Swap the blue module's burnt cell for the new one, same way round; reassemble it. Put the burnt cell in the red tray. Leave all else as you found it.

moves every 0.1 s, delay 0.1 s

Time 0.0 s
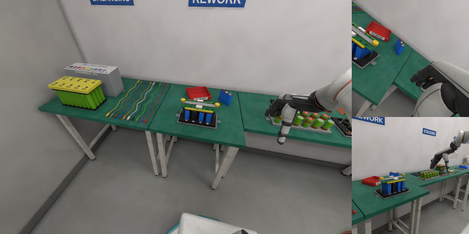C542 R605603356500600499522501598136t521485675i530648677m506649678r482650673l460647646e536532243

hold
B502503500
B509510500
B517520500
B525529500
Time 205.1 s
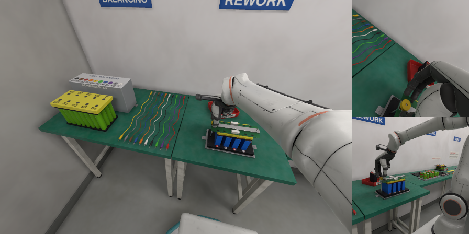C542 R548618378501600499523500597037t521537677i533595678m509596678r486557593l470555585e543532244

hold
R500491499t500499500i500501500m500501500
R502483499
R509483501
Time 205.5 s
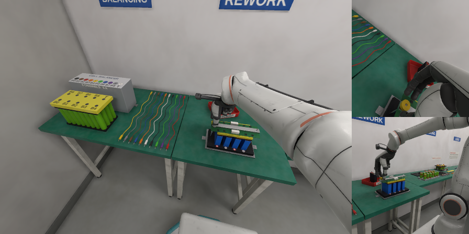C542 R548616378501600499523500597038t521537677i533596678m509596678r486557593l470555585e543532243

R519488504
R532492507
R542494509
R548498509
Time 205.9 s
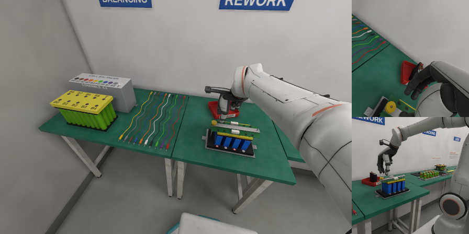C542 R558611380501600499523501597039t521536677i533596678m509597678r486557593l470555585e543532245

R551500510
R552503510
R550506510
R549510510
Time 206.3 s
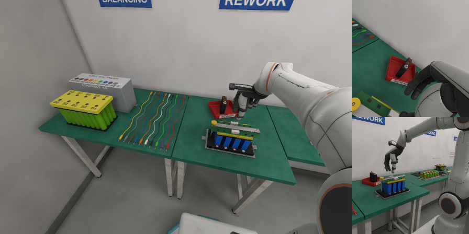C542 R580612385500600499522501597039t521536677i533596678m509597678r486557593l470555585e544531254

R549513510
R548517509
R545522509
R541529508
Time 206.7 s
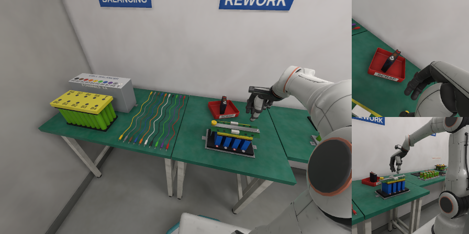C542 R601618389500600499522501597039t521536677i533596678m509597678r486557593l470555585e550533265

R535534507
R527540505
R517540503
R508535500
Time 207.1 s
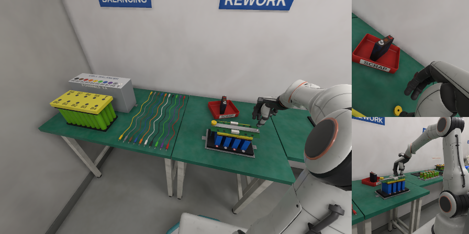C542 R615634392500600498522502597039t521536677i533596678m509597678r486557593l470555585e558536276

R501524499
R498513499
hold
R499499499
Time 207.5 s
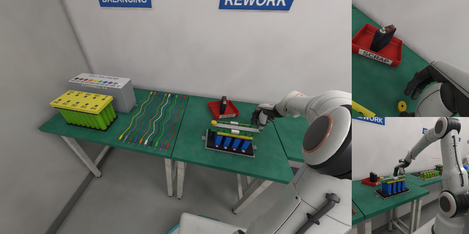C542 R616643392500600499522501597039t521536677i533596678m509597678r486557593l470555585e561538280

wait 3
R499499499
hold
R499499499
hold
hold
R499504499
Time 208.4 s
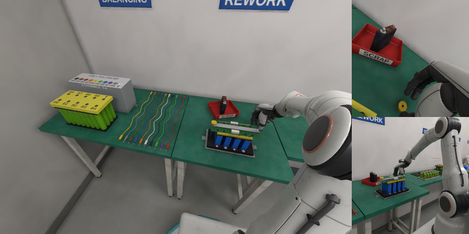C542 R616643392501600499523501597039t521536677i533596678m509597678r486557593l470555585e561538279

R499510500
R500515500
R500514499
R500508499
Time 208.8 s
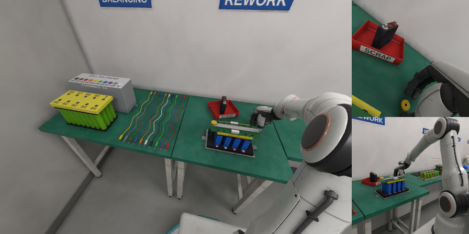C542 R616648393501600499523501597039t521536677i533596678m509597678r486557593l470555585e562538281

hold
R500499499
Rt500503500i500497500m500498500
Rt500505500i500495500m500495500
Rt500505500i500495500
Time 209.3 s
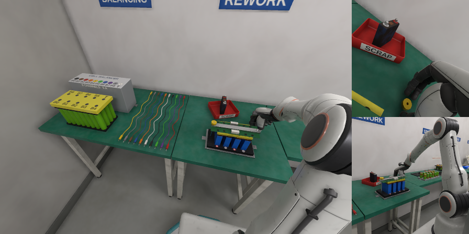C542 R616650392501600499522501597038t521537677i533596678m509596678r486557593l470555585e562539282

Rt500504500i500495500m500495500
Rt500504500i500495500m500495500
Rt500504500i500495500m500495500
Rt500504500i500494500m500495500
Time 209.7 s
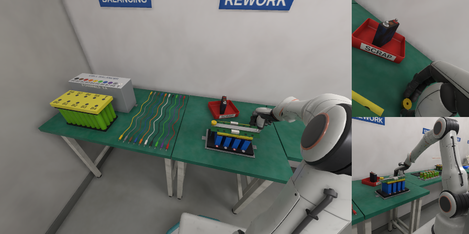C542 R616650392501600499523501597025t522543677i533589678m509589678r486557593l470555585e562539282

Rt500504500i500494500m500495500
Rt500499500i500499500m500495500
Rm500495500
Rt500507498i499496498m500499499l500500499
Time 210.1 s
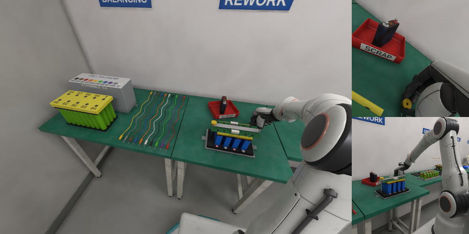C542 R616649392501600499523501597019t521544677i534585679m509584678r486557593l470555585e562539282

Rt501512497i499493498m500499498r500500496l501500496
Ri500494499
Ri499494499m500497499r500500496l501501496
Rr500500496l501501496
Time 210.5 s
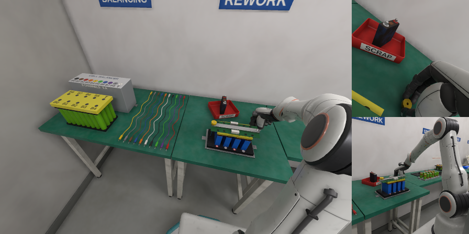C542 R616650392501600499523501597017t521546676i534584678m509584677r486557590l470556582e562539282

Rr500500496
Rr500501496l500501497
R500498499r500501496l500501497
R499489499
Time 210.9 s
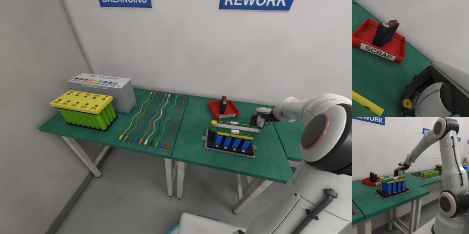C542 R616649392501600499523501597017t521546676i534584679m509584678r486557586l470557577e562539282

R499477498r499501496l500501497
R496464495
R494458490
R490456485t502511497i499493497m500496498r500502498l500501499
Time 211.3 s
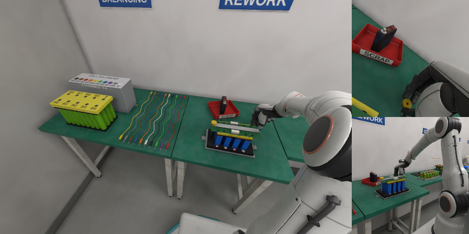C542 R615641391501600499523500597017t521546676i534584679m509584678r486559581l469558574e560537278

R486457480t502512497i499492497l500501499
R482460474t502513497m500495498r500502499
R480464470
R478470467499500500500
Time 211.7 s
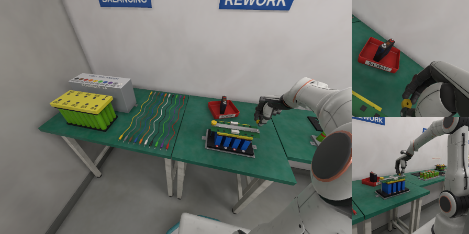C542 R610623383501600500523500597016t521546676i534584678m509583677r486560580l469559572e552533265

R477475466
R479482469
R484490475
R490501484
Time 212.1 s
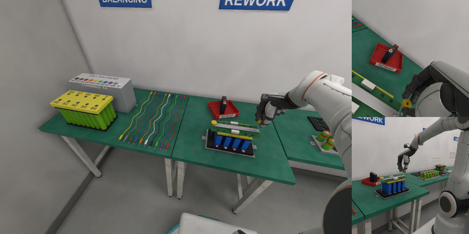C542 R601612370502600501523499597016t521546677i534584678m509583678r486561580l469559572e542531250

R494507491
R498506497
Rt502509498i498494498m499497499
R500500499
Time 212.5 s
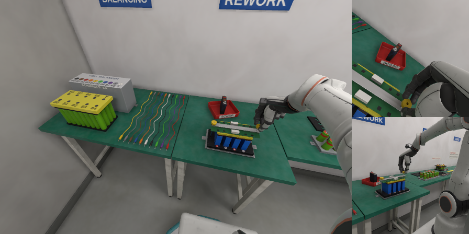C542 R598613365502600500523500597016t521546677i534584678m509583678r486561580l469559572e539532246

R500500499
hold
hold
hold
R501500500
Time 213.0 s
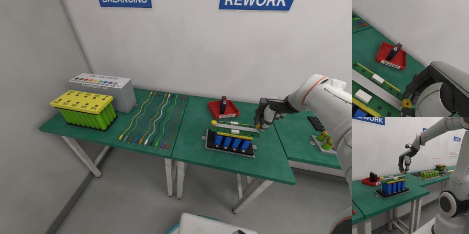C542 R598613365501600499523501597017t521546677i534584678m508583678r486561580l469559572e539532246

hold
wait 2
R500500500
R500502501
R500503501
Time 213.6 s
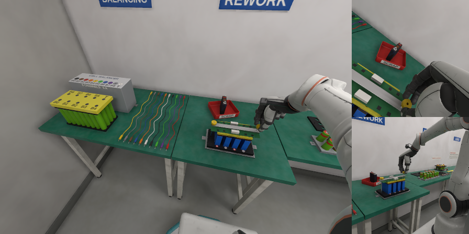C542 R598613366501600499523501597017t521546677i534584678m508583678r486561580l469559572e540531246

R500504500
R500505499
R500505499
R500504499
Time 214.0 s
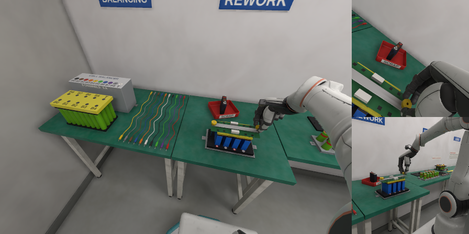C542 R598615366501600499523501597017t521546677i534584678m508583678r486561580l469559572e540531247

R500504500
R500504500
hold
Rt502511497i499493498
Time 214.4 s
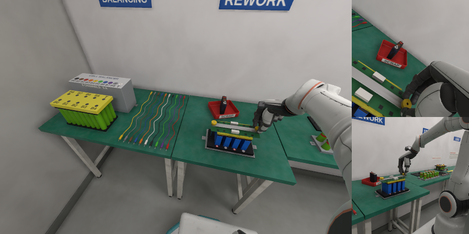C542 R598617366501600499523501597017t521545677i534584678m508583677r486561580l469559572e540531247

Rt502512497
hold
Rt501506499i499496499m500499500
Rt500499500i499500500m500499500
Ri500501500m500501500
Rt500499500i500502500m500502500
Rt500498500i500502500m500503500
Rt500497500i500503500m500503500
Rt500492500i500509500m500509500r500500504l501497503
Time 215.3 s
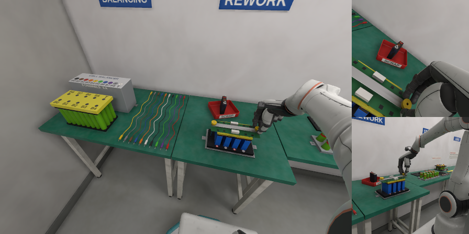C542 R598617366501600499523501597022t521543677i534586678m508585678r486561580l469559572e540531247

Rt500494500i500509500m500510500r500499506l500498504
Rt500497499r500495507l501498508
Rm501503500r500497508l501499506
Rr500501505l501500503
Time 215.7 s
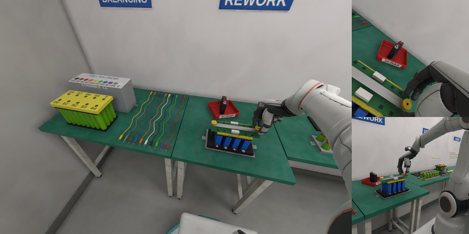C542 R598617366501600499523501597037t521537677i534596678m508595678r486557587l469557579e540531247

Rr500501505l500500502
Rl500500502
Rl500500502
Rr500499501l501500502
hold
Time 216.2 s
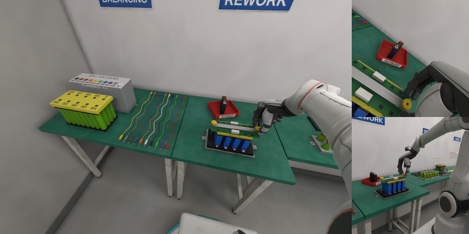C542 R598617366501600499523501597037t521537676i534596678m509596678r486557594l470556584e540531247

Rl501499501
R492500496l500499501
R479500491
R490499487
R522499486
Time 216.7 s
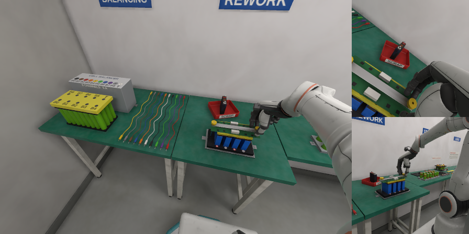C542 R593617364502600499523500597040t521537676i534596678m509600679r486557594l470555585e538532244

R537500498m499493498
R530500520m499492498
R502501530i499495499m500499500
R470500524i500499499
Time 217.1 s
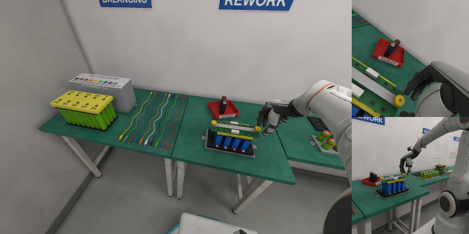C542 R604617367501600499523501597037t521537676i534596679m509595677r486557594l470555585e541531250

R460498502
R470499479t510508500i500501500m500501500
R500499470t505506500
R531499475t501501500
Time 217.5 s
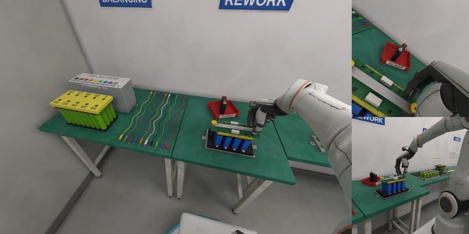C542 R592617365502600499523501597038t521537676i534596678m509596678r486557594l470555585e540532245

R541500496
R530501520m499493498
R502501530i499495499m500498500
R470500524i500499500
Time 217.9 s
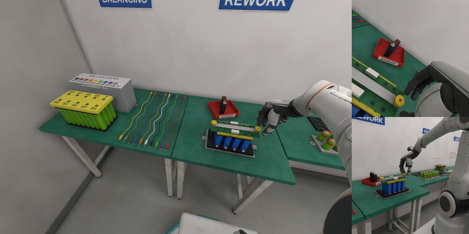C542 R604618367501600499523501597038t522537676i534596678m509596678r486557594l470555585e541531250

R460499502m500501500
R470499479t510509500
R500499470
R531499476t500501500
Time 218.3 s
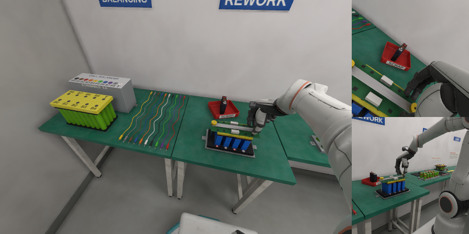C542 R592617365502600499523500597038t522537677i534596678m509596678r486557594l470555585e540532245

R541500496m500496499
R530501520m500493499
R502501530i499496499m500498500
R470500524
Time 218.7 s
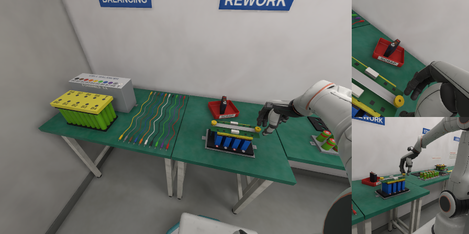C542 R604618367501600499523501597037t521537677i534596678m509595678r486557594l470555585e541531250

R460499503m500501500
R469499479t510507500
R499499469t505506499i500501500
R530499475t501501500
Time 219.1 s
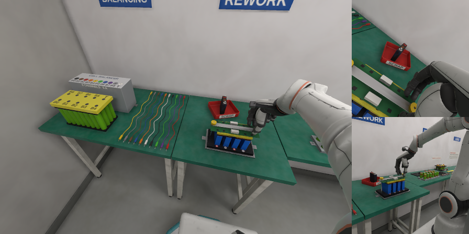C542 R592618365502600499523501597038t522537677i534595678m509596678r486557594l470555585e540532245

R541500495
R530501520t499499500i499498500m499494498
R502501530i499496500m500499500
R469500523i500499500
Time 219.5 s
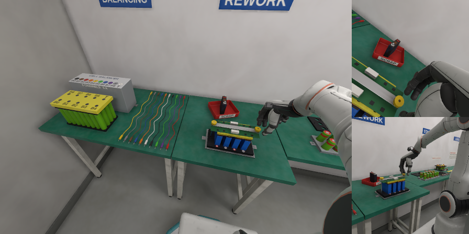C542 R604618367500600499523501597038t522537676i534596678m509595677r486557594l470555585e541531250

R459498502
R468499479t510507500
R499499469t505506500
R531499475t501501500
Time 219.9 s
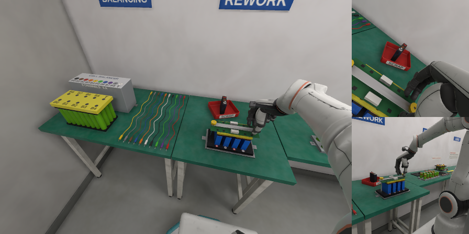C542 R592618365502600499523501597038t522537677i534596678m509596678r486557594l470555585e540532245

R541500495t499500500
R530501519m499493498
R501501529i499496499m499499499
R470500524
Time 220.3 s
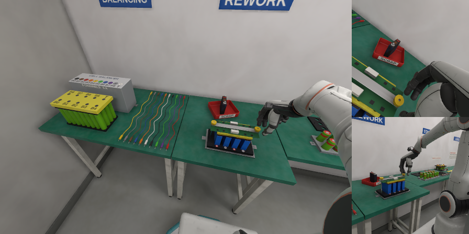C542 R604618367501600499523501597037t521537677i534596678m509595678r486557594l470555585e541531250

R460499503m500501500
R469499479t510507500
R499499470t505506500
R530499474t501501500
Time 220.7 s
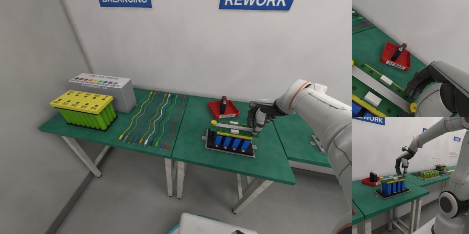C542 R592618365502600499523501597038t521537677i534595678m509596678r486557594l470555585e540532245

R541500495i500501500
R530501519t499499500i499498500m500493499
R502501529i499495500m500499500
R470500524i500499500
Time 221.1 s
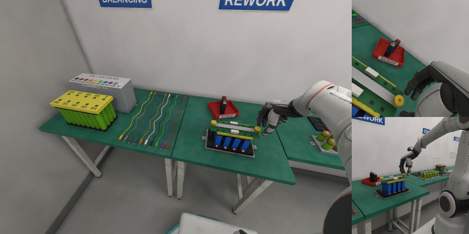C542 R604618367500600499523501597037t521537677i534596678m509595678r486557594l470555585e541531250

R459498503
R468499479t510506500
R499499469t506507499
R531499475t501502499
